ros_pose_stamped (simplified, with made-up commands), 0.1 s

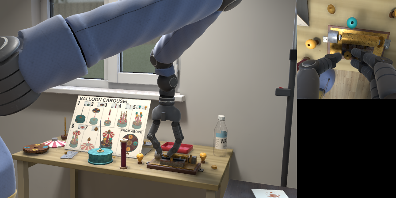R 759 -315 75, 1 1 -100, 15 -99 -1, 22, tips 0 -23 177, 15 21 178, -15 22 178. Camera -419 -803 446, 89 43 -14, 43 -90 2
pose: {position: {x: 0.7587, y: -0.3153, z: 0.0754}, orientation: {x: -0.997, y: -0.077, z: -0.005, w: 0.003}}
gripper: {position: 0.0220}
thumb: {thumb_x: 0.0000, thumb_y: -0.0230, thumb_z: 0.1766}
index: {index_x: 0.0152, index_y: 0.0212, index_z: 0.1780}
middle: {middle_x: -0.0152, middle_y: 0.0218, middle_z: 0.1782}

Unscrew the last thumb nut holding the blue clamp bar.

pose: {position: {x: 0.7600, y: -0.3153, z: 0.0747}, orientation: {x: -0.991, y: 0.132, z: -0.002, w: 0.005}}
gripper: {position: 0.0224}
thumb: {thumb_x: 0.0000, thumb_y: -0.0234, thumb_z: 0.1762}
index: {index_x: 0.0152, index_y: 0.0206, index_z: 0.1779}
middle: {middle_x: -0.0152, middle_y: 0.0215, middle_z: 0.1784}
